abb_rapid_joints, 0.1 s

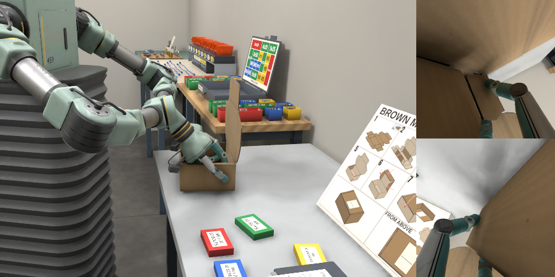R joints 58 24 -85 101 45 -88 6, 589 -54 46, 67 9 -74, -19 98 -5, 3, tips 0 -18 146, 5 2 144, -5 2 145. L joints 53 31 -91 111 36 -108 41, 544 149 28, 76 16 -62, -19 98 2, 0, tips 0 6 145, -1 -6 143, -9 -5 147. Torso joints 363. Base. Camera 703 -1127 478, -14 95 -29, 99 15 2
T_ROB_R: MoveAbsJ [58.5,24.0,-84.7,100.8,45.3,-87.8,6.4], vmax, fine, tool0;
T_ROB_R: g_MoveTo 3.4;
T_ROB_R: Set_thumb [0.0,-18.1,145.7];
T_ROB_R: Set_index [5.2,1.8,144.4];
T_ROB_R: Set_middle [-5.2,1.7,144.7];
T_ROB_L: MoveAbsJ [52.7,31.1,-90.8,111.0,36.1,-108.4,41.3], vmax, fine, tool0;
T_ROB_L: g_MoveTo 0.0;
T_ROB_L: Set_thumb [0.0,6.5,144.6];
T_ROB_L: Set_index [-0.5,-6.3,143.2];
T_ROB_L: Set_middle [-9.3,-4.9,146.6];
Set_torso [362.7];
Set_base [0.0,0.0,0.0];

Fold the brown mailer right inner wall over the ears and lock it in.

T_ROB_R: MoveAbsJ [58.9,25.2,-84.5,101.4,45.9,-84.5,4.4], vmax, fine, tool0;
T_ROB_R: g_MoveTo 26.3;
T_ROB_R: Set_thumb [0.0,8.1,129.9];
T_ROB_R: Set_index [-23.8,-14.2,117.3];
T_ROB_R: Set_middle [24.1,-14.3,117.2];
T_ROB_L: MoveAbsJ [51.0,30.4,-92.3,109.3,31.1,-108.7,43.3], vmax, fine, tool0;
T_ROB_L: g_MoveTo 32.3;
T_ROB_L: Set_thumb [0.0,-17.9,127.9];
T_ROB_L: Set_index [-24.2,13.7,118.7];
T_ROB_L: Set_middle [23.7,14.0,116.9];
Set_base [0.2,-0.1,0.0];
